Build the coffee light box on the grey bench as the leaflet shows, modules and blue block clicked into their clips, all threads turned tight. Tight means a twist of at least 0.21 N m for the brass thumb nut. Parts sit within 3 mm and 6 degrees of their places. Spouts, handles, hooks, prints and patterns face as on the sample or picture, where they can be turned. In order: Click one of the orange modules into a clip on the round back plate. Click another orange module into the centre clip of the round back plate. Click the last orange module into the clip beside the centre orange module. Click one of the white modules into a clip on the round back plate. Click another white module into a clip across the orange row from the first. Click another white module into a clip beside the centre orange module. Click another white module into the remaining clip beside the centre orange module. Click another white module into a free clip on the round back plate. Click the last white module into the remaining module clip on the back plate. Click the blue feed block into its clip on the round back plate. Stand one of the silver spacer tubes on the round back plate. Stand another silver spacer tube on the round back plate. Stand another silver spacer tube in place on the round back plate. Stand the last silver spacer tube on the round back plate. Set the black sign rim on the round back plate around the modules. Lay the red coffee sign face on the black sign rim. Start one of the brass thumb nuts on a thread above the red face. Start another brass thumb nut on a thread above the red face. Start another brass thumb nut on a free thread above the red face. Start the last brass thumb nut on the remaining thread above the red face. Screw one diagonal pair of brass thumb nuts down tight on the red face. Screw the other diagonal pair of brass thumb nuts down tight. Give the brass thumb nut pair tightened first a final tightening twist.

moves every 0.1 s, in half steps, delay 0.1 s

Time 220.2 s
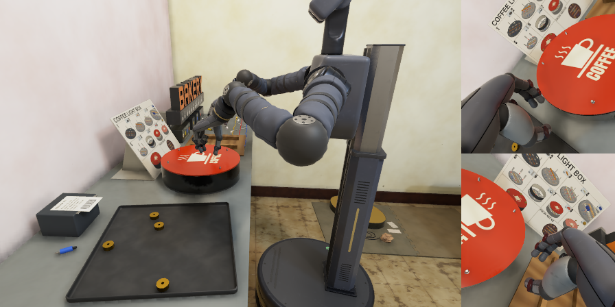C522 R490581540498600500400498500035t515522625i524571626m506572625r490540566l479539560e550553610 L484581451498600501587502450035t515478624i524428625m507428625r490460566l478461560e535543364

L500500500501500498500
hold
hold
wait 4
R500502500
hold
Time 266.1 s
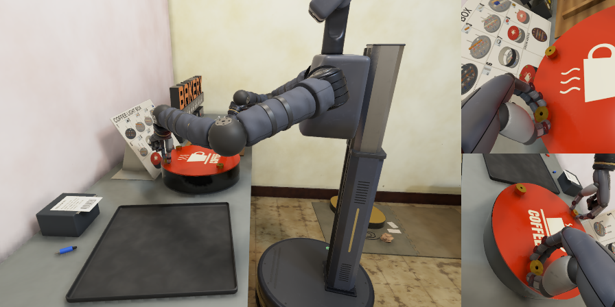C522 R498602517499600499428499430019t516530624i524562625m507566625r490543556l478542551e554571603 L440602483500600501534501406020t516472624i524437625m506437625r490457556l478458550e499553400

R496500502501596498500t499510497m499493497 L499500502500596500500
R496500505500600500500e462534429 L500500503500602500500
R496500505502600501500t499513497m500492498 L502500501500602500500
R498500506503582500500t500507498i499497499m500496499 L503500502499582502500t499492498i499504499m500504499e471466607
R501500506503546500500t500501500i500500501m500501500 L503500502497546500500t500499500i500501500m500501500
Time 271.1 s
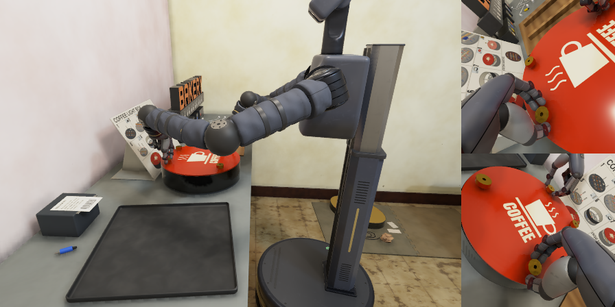C522 R498603517499600500412499452027t516526624i524566625m506568625r490541556l478542551e552571602 L440603483500600501508501400027t515475624i524433625m507434625r490458556l478459551e497557406

R500500503498416499500t500499501i500502500m500501500r500499506l501498505e491450521 L500500500502418501500m500499500e521510468
R500500500498416499500 L502500501503418500500i500499500l501501502e522540492
R499498502498412499500 L500500500500414500500m500499500r500500503l501501503e522568517
R500498500497408500500t499500500r500500502l500500502 L500500497500408500500t501500501m500499501l501501503e514568537
R500500500498404499500r500500502l500500502 L500500497500402500500r500499503l501501503
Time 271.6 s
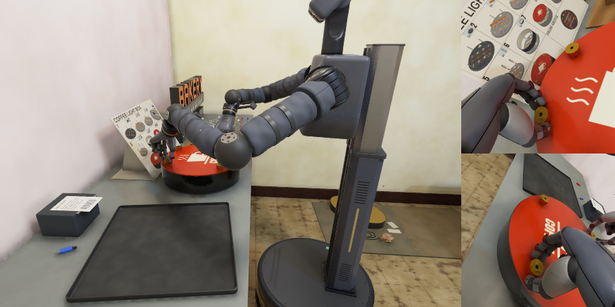C522 R498603517500600500474500403029t516525624i524568625m506569625r490540562l479540556e548560605 L440603483499600501577501436028t514475624i524432625m507432625r490458560l478460555e504565401

R500500500500400500500r500500502 L498500499500398500500r500500502l500500502
R500500500500398500500t500505500i500496500m500495500r500500503l500499503 L498500499498396499500t500495500i500504500m500505500r500502504l500500502
R502500501500396500500 L501502498498396499500t500494500l500500502
R502500501500420500500t500505500i500496500m500495500 L503500500497418500500t500499500i500504500m500505500
R500498500500462500500t500502499i500501500m499500500 L502500501497460500500t501497499i499500500m500501499
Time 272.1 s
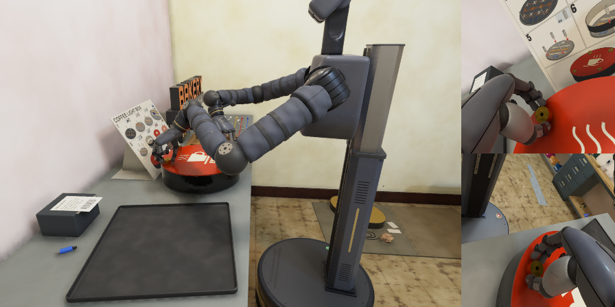C522 R499603518501600499564498423024t516527625i524565625m506566625r490540566l478539559e534559590 L440603482498600501596502527024t514474625i524435625m507435625r490460565l478461559e502574418

Rt499508498i500499500m500498499r500500499l501501499 Lt502491498i499501500m500502499r500500499l501500499
Rt499515496i499496499m500494498r500500497l501501497 Lt503485496i499504499m499505498r500500497l501500497
Rt500518495i499493498m500492497
R500500497500524500500r500500497l501500497 L498500499498524499500t503484496i499505498m500506497r500500497l501500497
R500500497502566501500t499517495i499495499m500491497r500500497 L497500500500566497500t503483495i499506498m500506497r500500497l501499497e506484438
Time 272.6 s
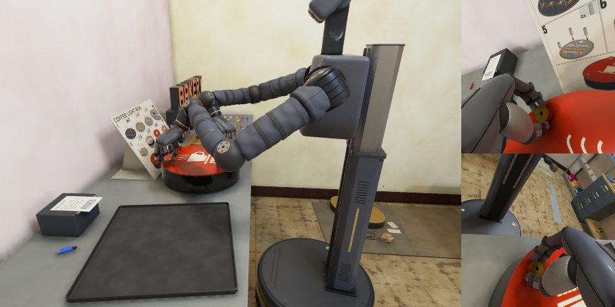C522 R499603518501600499576498435020t517529624i523562624m506565625r490540564l479540557e531558586 L440603482498600500590502543021t513472624i523436625m506437625r490460564l479461557e501575424

R500500497502594501500l500500498 L497500500501594498500
R500500497499602502500t499514496i499497499m500492497r500500497l500500498e560506569 L499498502500602500500m500505498r500500497l500500498
R498500499499600502500t499512497i500498500m499493498l500500498 L499498502500602500500l500500498
R497500500500596500500r500501497l500501498 L498500503503598500500t500487497i500505499m500504499r500499497l500500498
R496500502498594499500i500498499r500501497l500501498 L498498503503594500500t500488497l500499498e500466464
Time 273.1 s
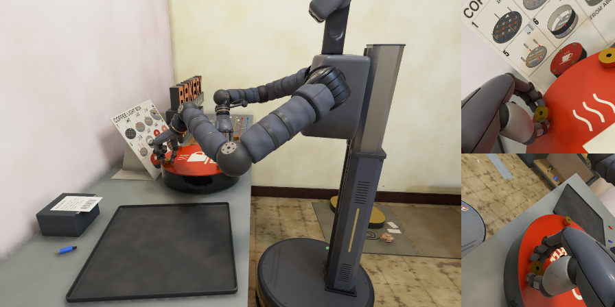C522 R499603517500600499506499400020t516529624i523562625m507565625r490540560l479540554e544560602 L440603482499600500593501465019t515471624i523436625m506438624r490460559l479461554e504570405

R496500502499592502500t500513496i499496498m500492496l500501498e537518521 L500498503502590501500t500486496m500505498r500499498
R496500502499590502500t500512497m500492497r500501498 L500500503502588501500t501484495i499506498r500499499l500499499
R496500502500590500500t500513496i499495499l500501499 L500500503501590498500l500499499
R495500503500592500500t500515495i499494498m500490496r500501499 L500500503501590498500t501483496i499508498m500507498r499499499
R495500503500596500500i499493498r499502499 L502500504500594500500r499499499
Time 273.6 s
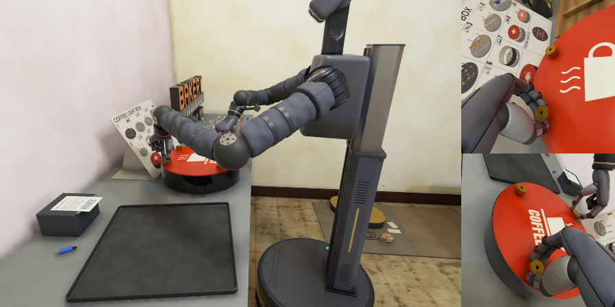C522 R499603517499600499427499431019t515530624i524563625m506565626r490542556l478541551e552565606 L440603482500600501534501406019t514471624i524436625m506438625r490459557l478459551e502563404

R495500503502600501500 L502500504500600500500
R495500506502602501500m499490496 L503500505500602500500t500486496r500499499
R497500508500602500500t500514496i499495499m499491497 L505502504500602500500i499507498e461448610
R498500506501576498500t500507499i499498500m500496499 L505500504500576500500t500493498i499503499m500503499
R499500507503536500500t499500500i500501500m500501500 L503500502499536502500t501499500i500499500m500499500r500501500
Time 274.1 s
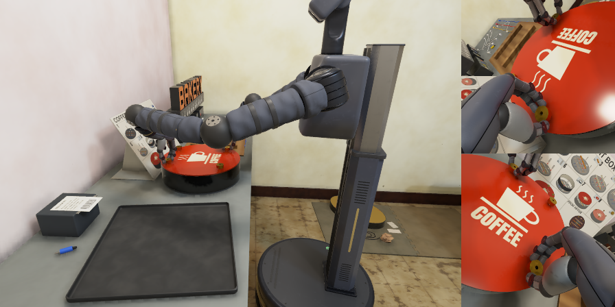C522 R498603517499600499402499518019t516529624i524562625m507564625r490543556l478542551e545578588 L440603483501600502444502417019t513472625i524437625m506438625r490457556l478459551e491555427

R501500506503482500500t499499500i500502500m500503500 L503500500497482500500t501501500i500497500m500497500
R500502503503432500500t499499499i500503500m500505500e523466567 L501500498497432500500t500501500i500496500m500496500
R502502501503406500500t499499499i500503500 L501502498498406499500t500502499i500495500m500495500
R503500500500396500500 L501502498500398500500i500498500
R503500500498396499500 L500500497500398500500t501501500
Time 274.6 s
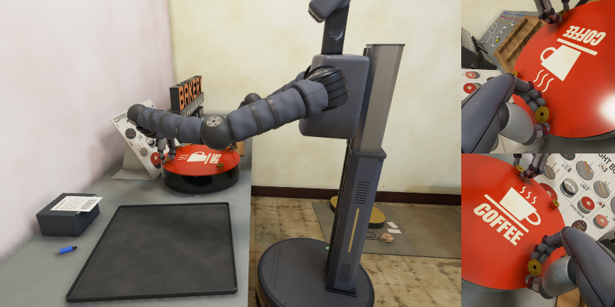C522 R498603518499600501400499492026t516526624i524566625m507568625r490543556l478542551e547574594 L440603483501600501469501405027t513475625i524433625m506434625r490458556l478459551e494558418

R503498500498402499500i500499500 L500500497500404500500m500498500r500500502l500501501e534506422
R501498498497406500500e503440538 L501500498502408501500t501500500l500501503e529508444
R500498500497410500500 L503500500502412501500i500499500r500501505e530536475
R499498502497412500500 L502500501502414501500t501499500l501501506e529560505
R499498502497410500500r500499500 L500502500500412500500l501501504e521556522
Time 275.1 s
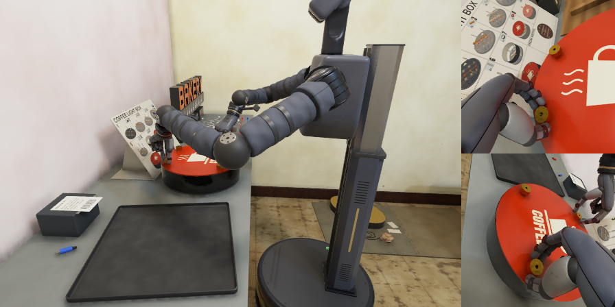C522 R499603517499600500445500416027t516526624i524566625m507569625r490543556l478542551e551560607 L440603483500600501555501417029t514476624i524432625m506431625r490459559l478460553e503564401

R499498502498410499500i500501500r500500503l500500503 L498500499500410500500r500502503l500500503
R500500500498406499500t499499500i500502500r500499504l500499504 L498500499498406499500r500501503l500500502
R500500500500400500500i500500501m499499500r500498509l501497508 L500502497498400499500t500499500r500500504l500500502
R500500500500396500500t499503500i500496500m499495500 L501500498498396499500t500495500i500504500m500504500
R500498500500396500500i500495500r500499505l501499504 L503500500498396499500
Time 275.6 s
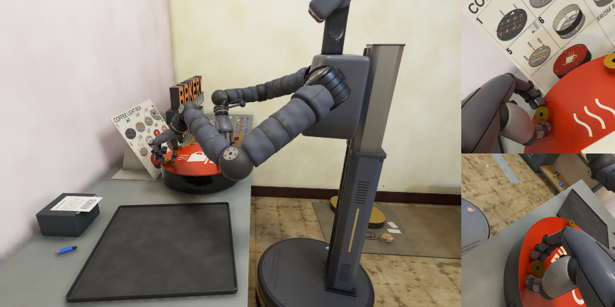C522 R499603518501600499531499405028t515525624i524567625m507569625r490541561l478540556e540558598 L440603482499600501599502490029t515475624i524431625m506431625r490461564l478461559e505575411

R500500500500424500500m500495500 L502500501497424500500t501500500i500504500m500504500
R500500500500466500500m500499499 L502500501497466500500t502498499m500501500
Rt500509498i499496499m500497498r500500498l500501498 Lt501492498m500501499
Rt500514496i499494498m500495497r500500497l501500497 Lt501486497i499503499m500504498r500500497l501500498
Rt499508498i499498499m500497499l501500497 Li499504498
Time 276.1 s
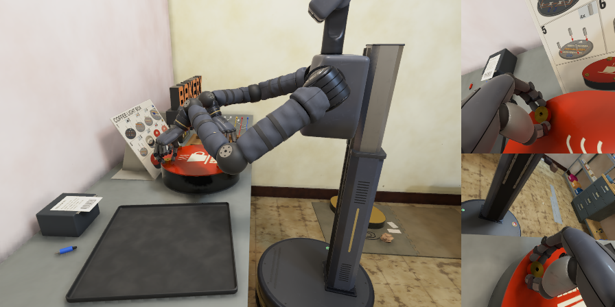C522 R499603518501600499576498435022t516527624i524562625m506565625r490540565l479539559e531557587 L440603482498600500590502543023t515473624i524435625m506435625r490460566l478461559e503578426

R498500499500528500500t499509498i500498499m500496499r500500497l501501497 L498500499498528499500i499505499m500504499r500500497l501499497
R500500497500572500500t499510497r500500497l501500497e539506554 L497500498500570500500t501487497i499505499m500505499r500500497e506486431
R500500497500600500500t500511497i499496499m500494498l500500498 L498500499500596500500t501485496i499505499r500500497l500500498
R498500499500606500500t501512497i499495499m500492498r500501497l500500498 L498500499500606500500t501483495i499505498m500505498r500500497l500500498
R496500499499604502500t501512497m500492497l500500498 L497500500501604498500r500500497l500500498
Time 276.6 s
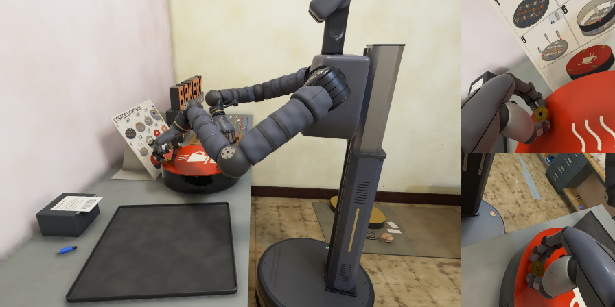C522 R499603518501600499539499408019t515529624i524561625m506565625r490540560l479539555e538558596 L440603483498600500600502500020t516472624i523436625m506436625r490460561l479460556e504576414

R496500499499598502500t501513497i499494498r500501497l500501498 L497500500503598500500i500506498l500499498
R497500500500594500500t500514496i498493497m499491496l500501498 L499500502502592501500t500484495r500499498l500499498e496464463
R496502502500590500500i498493498r500501498e528512517 L499500502502588501500
R495502503500588500500l500501499 L499500502503586500500
R495500503500590500500m500491497r500501499l500501499 L498500503503588500500m500507497r500499499l500499498
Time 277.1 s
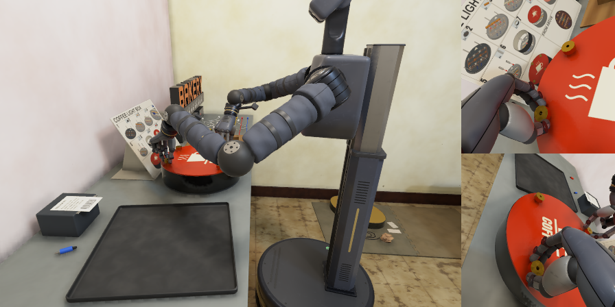C522 R499603517500600499451499413018t516530624i524561625m506565625r490542557l478541552e550559607 L440603482499600500561501421020t516471624i524436625m506436625r490460558l478459552e505568402

R493502505500596500500 L498500503501594498500
R495502506503602500500 L500500503500598500500
R495500506503606500500t500513497 L502500504500602500500t499486496m500506498r499499499
R497500508502582501500t500506499i499496499m500496499 L502498504500580500500t500493498i499503499m500503499
R498500509502542501500t499500500i500501500m500501500 L502498504500542500500t501500500i500499500m500501500r500500501
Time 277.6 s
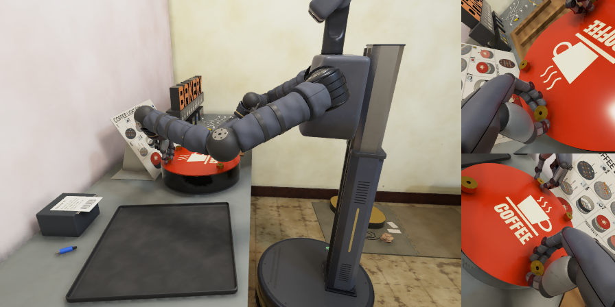C522 R498603516499600499401499487019t517529624i524561625m506565625r490542556l478542551e547571597 L440603482501600501476501403020t516470624i524436625m506436624r490458557l478458551e496562417

R501500508503486500500t499499499i500502500m500502500 L502500504500486500500t500501500i500498500m500498500r501501501
R502502507504430498500t499498499i500503500m500504500 L500500503500432500500t500502500i500497500m500497500
R502502504504402498500e532446572 L500500500500404500500
R502502501501398498500 L501500498500400500500i500499500
R503502500498402499500t499500500e511438544 L501498498500404500500i500501500e537528447
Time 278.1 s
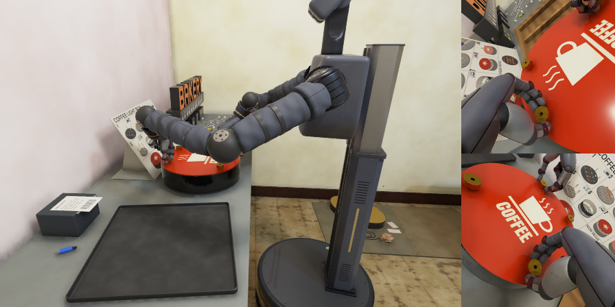C522 R498603517499600500408499462026t517526624i524566626m506568625r490542556l478542551e549567602 L440603483501600501501501400027t515475624i524433625m506433625r491459557l478458551e499565411

R502500501498408499500 L502500501502412501500e538550481
R500498503498414499500 L500500500502416501500t500500499r500500501l500501501e535560507
R499498502498414499500 L498500499500416500500t500501500
R499500502498412499500 L498500499500414500500i500499500
R500500500498410499500 L500500500498412499500l500500501
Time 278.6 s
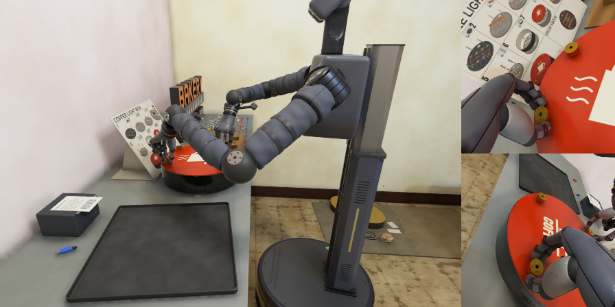C522 R498603518500600500469500405026t516526624i524566626m506569625r490542556l478542551e548555607 L440603483499600502576502435027t516475624i524434625m506433625r491459558l478459551e508576406

R500500500500402500500 L500502500498404499500t500499500
R502498501499394502500t499503501i500497500m500495500r500498510l501497509 L500502500497396500500t500495500i500503501m500504501r499501508l501502508
R500498500500390500500 L501502498497392500500i500503501
R500500500500408500500t499503501m500495500 L503500500497408500500t500501500i500504500m500504500
R500500500500450500500t500502500m500499500 L502500501498452499500t501496499i499500499m500500499
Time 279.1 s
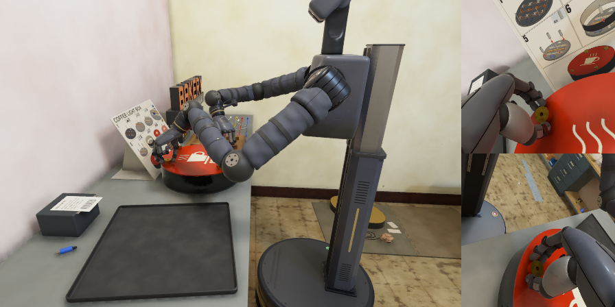C522 R499603518501600499560499420022t515527624i524563626m506565625r490540564l479539558e534555592 L440603482498600501597502523024t514474625i524435626m506435626r490460564l479461558e507583423

Rt500509498i499496499m500497499r500500499l500501499 L500500500498486499500t501490498i499502499m500502498r500499498l500500499
Rt500515495i499493498m500494497r500500497l501500497 Lt502484496i499505498m499505497r500500497l501500497
Rt499510497i499496499m500496498l501500497 Lt502483495i499507498m499507497r500500497
R500500500500516500500t499511497i499496499m500495498r500500497l501501497 L498498499498516499500t502483495i499507498r500500497l501499497
R498500499500558500500r500500497l501500497e531502545 L498498499498558499500i499507498m500506498r500500497
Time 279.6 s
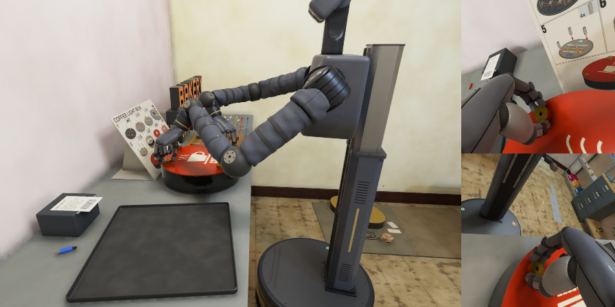C522 R499603518501600499576499435019t517528624i524561625m506564625r490540563l479539557e531555587 L440603482498600500590502543020t515472624i524436625m506437624r490460563l479461557e506583429

R498500499500594500500l500500498 L498498499500592500500t501484496r500500497l500500498
R498500499500608500500i499495498r500500497l500500498 L498498499502604501500r500500497l500500498
R497500498500606500500t501513496i499494498m500493497l500500498 L499500502502604501500l500500498
R496500499499598502500t502514496m500492497r500501497l500501498e549490551 L499500502502598501500t500484495r500499497l500499498
R496500502499592502500t502515496i499493498e541500535 L499498502502592501500
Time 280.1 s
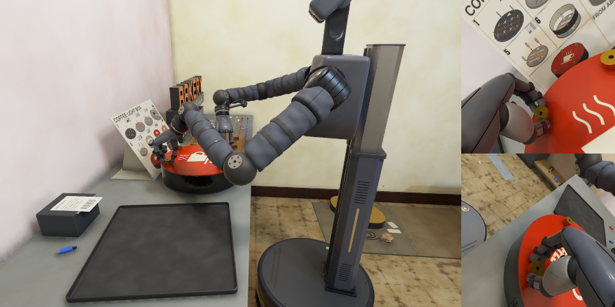C522 R499603517501600499506499400019t515529624i523561625m506565625r490540559l479539553e543556603 L440603482499600500594501467020t516471624i524436625m506437624r490460559l479460554e508580412

R496500502499588502500l500501499e538530517 L499498502501588498500
R496502502500588500500r499501499l500501499e527544501 L499498502501584498500r500499499l500499499
R496502505500590500500 L499498502502586501500
R496500505502594501500 L500500503502590501500
R496500505502598501500t500514496r500501499l500501499 L500500503500596500500t499485496i499508498r499499499l500500499
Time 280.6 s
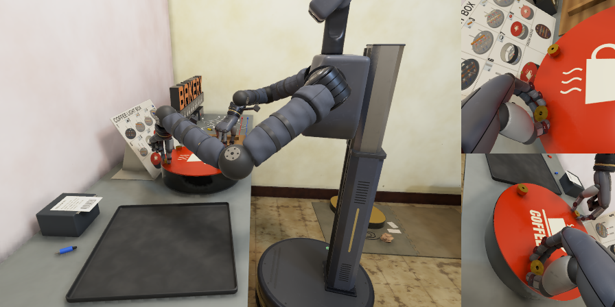C522 R498603517500600499429499430019t516530624i524562625m507565625r490542557l478541552e551563607 L440603482500600501539501408019t515471624i524436625m506437624r490458557l478458552e505572408

R495502506500604500500 L500500503500602500500
R495500506500596500500t500509497i499495498m499494498 L502498504500592500500t500491498i499505499m500504499r500499500
R498500506503560500500t500502500i500499500m500499500l500499501 L500498503500556500500t501497500i500501500m500501500r501500500l500500501
R499500507503510500500t500499500i500501500m500502500r500499501 L500500503500510500500t501500500i500498500m500499500
R501502506503450500500t500499500i500503500m500504500 L502500501499452502500t500501500i500497500m500497500r500501500
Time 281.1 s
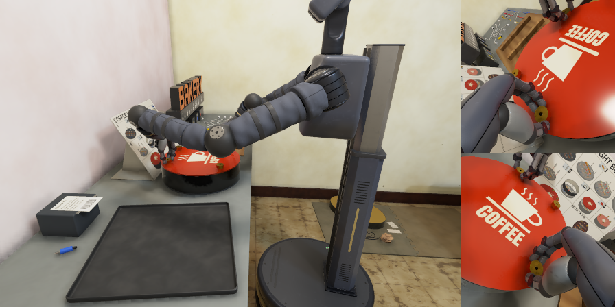C522 R498603517498600499400498504020t517528624i524562625m506564625r490543556l478542551e545575592 L440603483501600502461502408021t515472624i524436625m506437625r490457556l478458551e495563424

R502502501503408500500t499498499i500504500m500505500e531450571 L500500500499410502500t500501499i500497500
R503500500501394498500i500503500m500503500 L501500498500398500500i500499500
R503500500501394498500i500502500e515434552 L501500498500400500500m500499500
R502500501498404499500i500502500r500500501 L500500500502408501500e538538469
R500498503497412500500t499500500r500498503l501499504 L500500500502414501500
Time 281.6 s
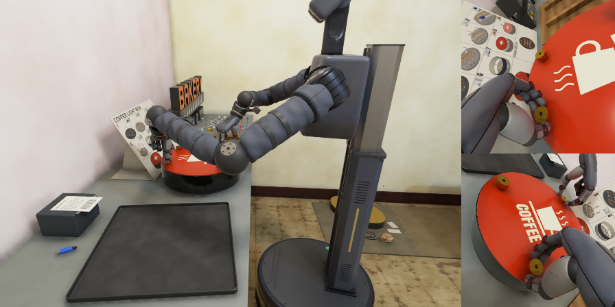C522 R498603517499600501424500435028t517525624i524567626m506569625r490541557l478541552e550562606 L440603483500600501532501405026t515474624i524433625m506434625r490458556l478458552e504571408

R499498502497414500500t498499501r500499506l501499503 L498500499500416500500
R500498500498412499500 L498500499500416500500e513528516
R501500498498410499500l500500502 L500502500500414500500
R500500500498404499500r500500502 L500500500500406500500
R500500500500396500500t500505500i499495500m500496500r500500503l501499504 L500500500498396499500t500497501i500503501m501503501r500501510l501503508
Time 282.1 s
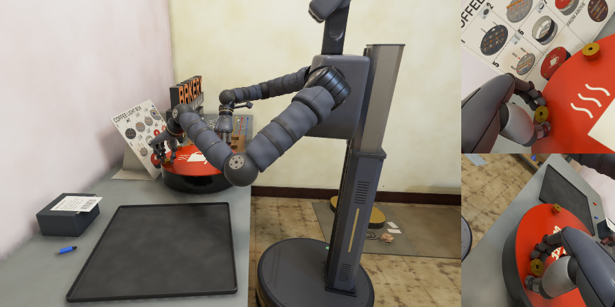C522 R498603518500600499498499400030t515524625i524568626m506569625r490540563l478540555e545556604 L440603482499600501591502459026t515475624i524433625m506434625r490458556l478458552e509580410

R500500500499392502500t500506500i499494500m500495500 L501502498498392499500t500496501
R500498500500398500500t500506500m500495500 L503500500498400499500t500499500i499500500m500499500
R500498500500436500500t500503499m500499500l500500501e463486453 L502500501498438499500t501495498i499501499m500500499r500500501l501500501
R500500500500478500500t499510497i500497499m500498499r500500498l500501499 Lt502489497i499504498m500503498r500500497l501499498
Rt499516495i499494498m500495498r500500497l500500497 Lt502486496i499506498m500505498
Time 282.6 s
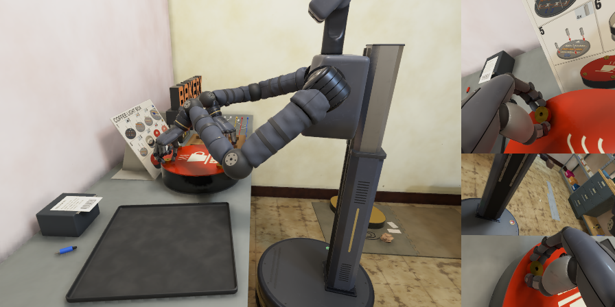C522 R498603518501600498575498434021t517528625i523563626m506565625r490540566l479539559e531555588 L440603482498600501591502542024t514474624i523435625m506435625r490460566l479461560e507584430

Rt499517495i499493498m500493497r500500497l501500497 Lt502488497i500504499r500500497l501500497
R501500498502508501500t499518495i499492498m499492497r500500497l501500497 L500500500500508500500t501487497i499505499r500500497l500500497
R501500498502546501500r500500497 L500500500500544500500t501486496i499506498m500504498
R500500497500586500500r500500497l500500498 L498500499500584500500t502485496r500500497l500500498
R500500497500604500500m500492497r500500497l500500498e558506572 L498500499500602500500r500500497l500499498e508482409
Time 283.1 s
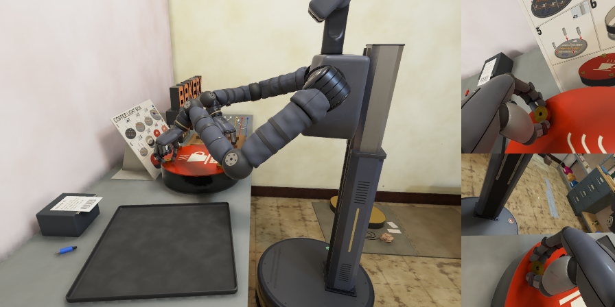C522 R499603518501600499565499424018t516530624i523561625m506565625r490540561l479539555e533555591 L440603483498600500596502530020t515472624i523437625m506437624r490460561l479461555e508584427

R497500498500606500500t500517495i499494498l500501498 L497500500500604500500t501486496l500499498
R496500499500600500500t501516495m500492497r500501497l500501498 L497500500500598500500r500499498l500499498
R496500499499594502500t500514496i499495498 L499500502503592500500
R494500501499590502500t500513496m500493498l500501499e534510525 L499500502503588500500
R495500503500586500500r499501499l500501499 L499498502503584500500t500486496r499499499l500499499
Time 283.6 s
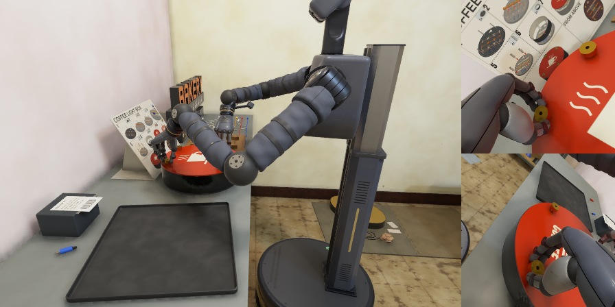C522 R499603517500600499476499403018t516530625i524561625m506565625r490541557l479540552e547556606 L440603483499600500581501441020t516471624i523436625m506436624r491459558l478459552e508578408

R495502503500584500500t500515495i499494498m500492497 L499500502502582501500
R495502503502590501500t500516495i499493498r500501499l500501499 L499500502502586501500
R493500505502598501500m499491497r500502499 L500500503500592500500t499487496r500499499
R493500505500604500500m499490496 L500500503500598500500
R495500506500604500500t500514496m499492497 L500500503500600500500t499489497m500505499
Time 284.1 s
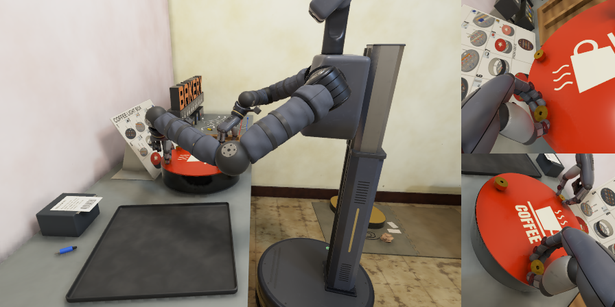C522 R498603517499600499411499454018t516531624i524562625m507565625r490542556l478542551e549564604 L440603483500600501512501401020t515471624i523436625m506436624r490458556l478458551e502571412

R497500508502576501500t500506498i499497499m500497499r500499500 L500498503500572500500t500495499i500502499m500502499
R497500508503534500500t499500500i500501500m500501500 L500498503500530500500t501500500i500499500m500499500r500501500
R499500507503474500500t499499500i500502500m501503500e507480523 L500500503499474502500t501502500i500498500m500498500
R502502504503420500500t499499500i500504500m500504500 L502500501499424502500t500501500
R502502504503398500500t499498499i500504500m500505500 L501500498500402500500
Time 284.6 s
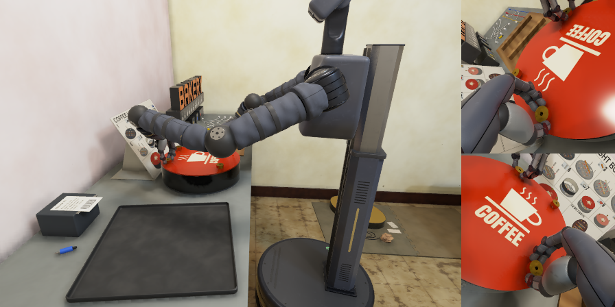C522 R498603517498600499400498496022t517527625i524563625m507566625r490542556l478542551e545570596 L440603483501600501470502404024t516474624i524434625m506435624r490458556l478458551e496565422

R502500501501394498500i500503500m500502500e524436557 L500500497500398500500
R502500501500398497500 L500500500500404500500e540534460
R500500503498408499500t499499500i500502500r500499502l500499501 L500500500502412501500e536542487
R499500502497414500500r500499504l501498503 L500500500502418501500
R499498502497416500500l501498506 L500500500500418500500
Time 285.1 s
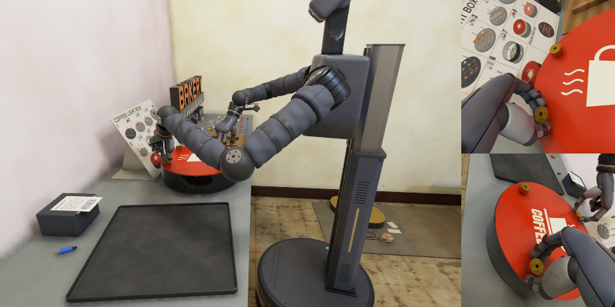C522 R499603518500600500444500417029t516525624i524568625m507570625r490542556l478542551e549556608 L440603483499600501557501418025t515474624i524434625m506434624r490458556l478458551e507576408

R500498500498416499500m499499500r500499506l500499504 L500500500500418500500
R500498500500410500500 L500502500498414499500t501498499
R500500500500398500500r500500504l500500502 L500502500498404499500
R500500500498392499500t499504500i499495500m500495500r500500503l501499504 L500502500498396499500t500501500i500503501m500503501r500501510l501502508
R500500500500390500500e437492425 L500500500498392499500t500502501
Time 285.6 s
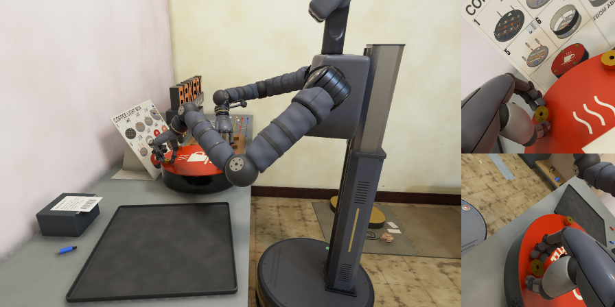C522 R499603518500600499527499404029t516525624i524569625m506569625r490540564l478540556e540554600 L440603482499600501599502486025t515474624i524434625m506434624r490458556l478458551e509583417

R500500500500416500500t500504500i500495500m500495500 L500500500497416500500t500502501i500503501m500503501
R500500500500460500500t500502500i500499500m500499500 L502500501497460500500t501496500i500500499m500499500r500500502
Rt500508498i500497499m500497499r500500498l500501498 L503500500t501487497i499505498m500504498r500500498l500500499
Rt500514496i499495498m500494497r500500497l501500497 Lt502481495i499508497m499507497r500500497l500500497
R500500500t500516495i499494498m500493497r500500497l501500497 Lm499509497r500500497
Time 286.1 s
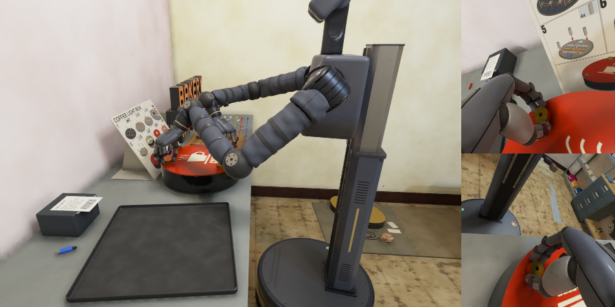C522 R499603518501600498576498435022t516528624i524563625m506564625r490540566l479539559e530553588 L440603482498600500590502543022t515473624i523437625m506436625r490460565l479461559e508585432

R501500498500524500500t500517495i499494498m500492497r500500497l501500497 L500498497498524499500t501484496i499508498r500500497l501499498
R501500498500568500500r500500497e537504553 L498498499500566500500m500507497r500500497l501499498
R501500498502600501500t500515496r500500497l500500498 L500500500500594500500r500500497l501499498
R500500497500608500500m499491497r500500497l500500498 L500500500500604500500t500483495r500500497l500500498
R498500499498604499500 L498500499502600501500
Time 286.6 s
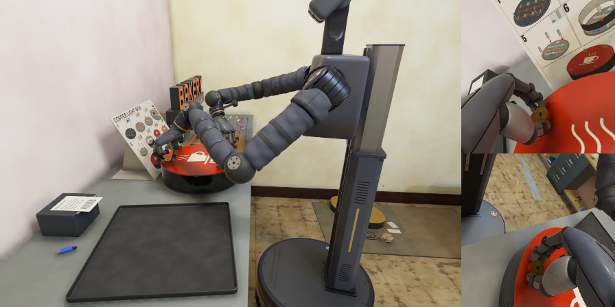C522 R499603518500600499540499408019t515530624i523561624m507565625r490540561l479539555e537554597 L440603483499600500600501502019t516472624i524438625m506438625r490460561l479459555e509585421

R497500500500594500500r500501497l500501498e544486548 L498498499503590500500t499484495r500499497l500500498
R497500500500586500500e534494532 L498498499501584498500
R496500502500582500500 L498500499502580501500
R498500503500582500500m500490496r499501499l500501499 L500498500502578501500r499499499l500499499
R498502503502584501500 L499498502500580500500
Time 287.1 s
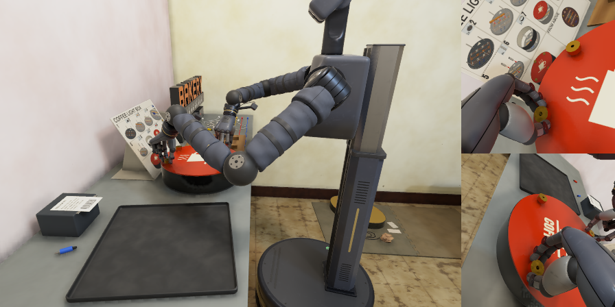C522 R499603517500600499455499411018t515530624i524562624m506565625r491541557l479540552e548553608 L440603483499600501568501426019t516472624i524437625m506437625r490459557l479459552e508578408

R496502505502592501500 L499500502501586498500t498486496m500508497r500499499l500499499
R496500505500600500500i499493498r500502499l500501499 L500500500503594500500
R495500506501604498500 L500500500500600500500
R495500506503602500500t500510497i499495499m500492497r500501500 L499498502500596500500t499489497i499506498m500506498r500499500
R498500506503570500500t499504499i499498499m500497499r500499500 L499498502501564498500t500496499i500502499m500502499r499500500
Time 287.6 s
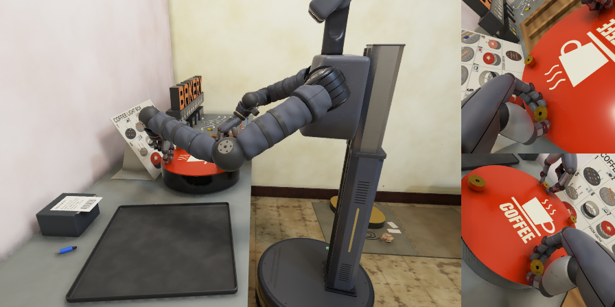C522 R498603517499600499402499478019t516530624i524562625m506565625r490543556l478542551e546564601 L440603483500600501490501401019t515471624i524437625m506437625r490458556l478458551e499569417

R499500507503524500500t499500500i500501500m500501500l500499501 L500498503500522500500t500501500i500499500m500499500r500501500
R501500506503462500500t499499500i500503500m500503500r500499500 L502500501499466502500t500502500i500498500m500498500
R502502504503412500500t499498499i500504500m500504500 L500500500500418500500t499503500i500497500m500497500
R503502502503394500500 L498498499500400500500
R502500501501394498500e523432554 L500498500500400500500r500499500
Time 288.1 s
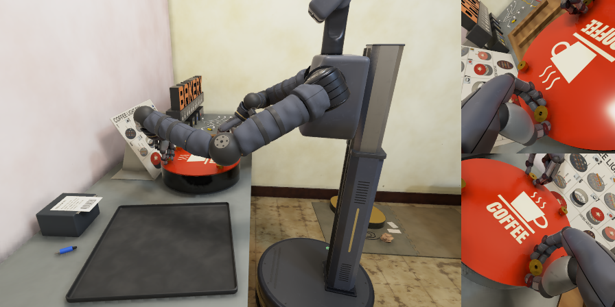C522 R498603517498600500403498476025t517527624i524566625m507567625r490542556l478541552e546565601 L440603483500600501493501400025t516474624i524434625m506435625r490459556l478458551e500570417

R500500500498402499500 L500500500503410500500t500499500i500498500m500498500r500500502l500501501
R499498502497414500500r500500501 L501500498503420500500t500499500r500500503
R499500502498420499500t499499501i500501500r500499502l501499504 L500500500500424500500r500501503l500502505
R499498502500420500500r500499506l501499503 L500500500500424500500t499501500r500501506l500501504
R500500500500420500500r500499505 L500502500500424500500
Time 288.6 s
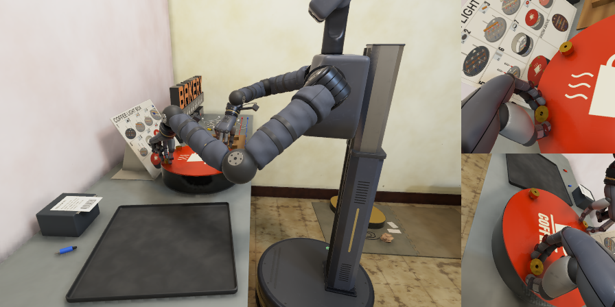C522 R498603517500600499457499410027t516526624i524567625m507569625r490541557l478541553e548551609 L440603483499600501569502428028t516475624i524432625m506432625r490459559l478460553e508577407

R500500500500416500500r500500504l500500502 L500500500500420500500r500500504l501500502
R502500501498404499500i500501501r500500502 L500500500500408497500
R502500501498394499500t500505500i500497501m500495500r500500504l501499505 L500500500500398497500t500496500i499504500m500505500r500500502l501501504
R500500500500390500500l501499504e436496423 L500502500498394499500
R500498500500406500500t500505500i500494500m500495500 L503500500497410500500t500501500i500504500m500505500
